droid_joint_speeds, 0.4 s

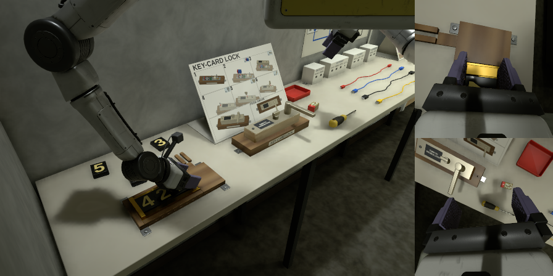R joints 29 16 -26 93 48 -93 132, 540 -112 298, 11 46 -88, 98 -18 3, 94. L joints -7 61 -86 89 67 38 145, 99 327 45, 55 -56 -61, -71 -70 0, 57. Torso joints 602. Base. Camera -523 172 604, 82 13 -55, 13 -99 -3

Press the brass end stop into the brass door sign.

[0.00, 0.00, 0.00, 0.00, 0.00, 0.00, 0.00, 0.00, 0.00, 0.01, 0.01, 0.02, 0.01, -0.01, -0.01, 0.21, 0.000, 0.000, 0.000, 0.000]
